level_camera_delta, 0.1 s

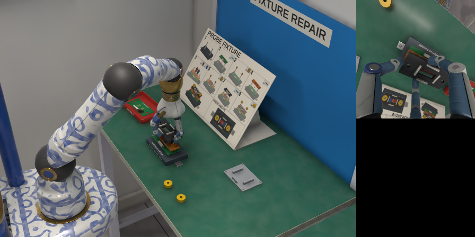R -24 1036 1312, -1 100 0, -51 0 86, 58, tips 0 -36 146, 33 19 147, -33 19 147. Base. Camera 1131, 0 60 80, 100 0 0

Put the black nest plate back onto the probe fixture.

R501503500500500500485t500505499i492497498m507496498 B500500500
